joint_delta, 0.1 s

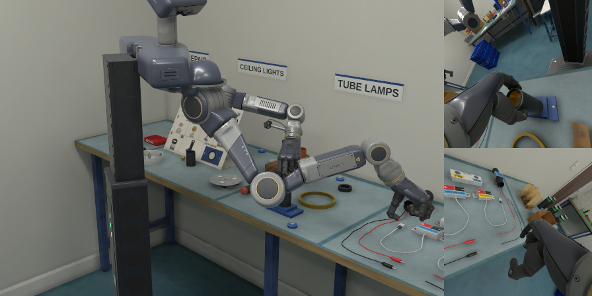R joints 54 50 -38 67 26 -71 6, 585 -501 192, 0 1 -100, 92 -40 -1, 34, tips 15 13 111, 15 81 112, 7 43 74, -10 40 66, -21 39 59. L joints 24 67 -88 62 106 -81 -95, 468 51 136, 1 -2 -100, 60 80 -1, 48, tips 15 -16 124, 24 -78 125, 6 -79 125, -10 -43 56, -22 -41 51. Torso joints 681. Base. Camera -346 -1639 858, 30 90 -31, 95 -32 0

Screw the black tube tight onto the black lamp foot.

R500500500497500502499501t500500500i500500500m500500500r500500499l500500500 L602477469636432658759499t500499500i500500500m500500500r500501500l500500500 B500500500
